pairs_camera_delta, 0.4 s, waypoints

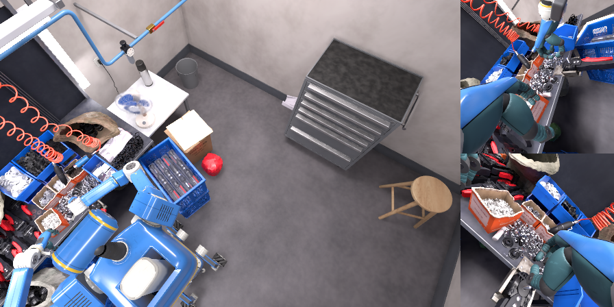R -879 314 1460, 2 42 91, -84 -49 24, 3, tips 18 33 107, 18 59 108, 6 43 74. L -953 475 1344, 1 41 91, 33 86 -39, 63, tips 15 -8 124, 21 -86 125, 4 -85 126. Base. Camera 1559, -1 -42 -91

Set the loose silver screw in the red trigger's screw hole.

R: position x=-36 y=+37 z=+38 rotation rx=+0.1 ry=-0.4 rz=+0.3 grip=-1 thumb thumb_x=+0 thumb_y=+0 thumb_z=+0 index index_x=+0 index_y=+0 index_z=+0 middle middle_x=+0 middle_y=+0 middle_z=+0 | L: position x=-13 y=+13 z=-11 rotation rx=-0.2 ry=-2.1 rz=-5.0 grip=-1 thumb thumb_x=+0 thumb_y=+0 thumb_z=+0 index index_x=+0 index_y=+0 index_z=+0 middle middle_x=+0 middle_y=-1 middle_z=+0 | base forward=+0 left=+0 turn_left=+0.0
